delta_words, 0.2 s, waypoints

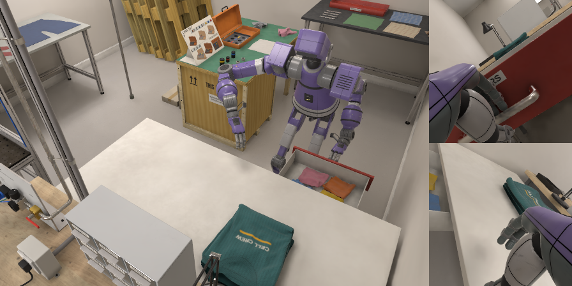R 117 1154 1298, 4 99 -13, 27 -14 -95, 61, tips 14 9 124, 21 85 125, 4 85 125, -13 85 122. L 652 1362 1329, -35 79 -51, 44 62 66, 23, tips 15 -27 124, 21 -66 125, 4 -64 125, -13 -65 122. Base. Camera 2067, -1 67 75, 100 2 0

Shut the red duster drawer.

R right 0 open 1t500500500i500500500m500500500r500500500 L right 0 tipaway 0 close 10t500497500i500501500m500499500r500502500 B500500500
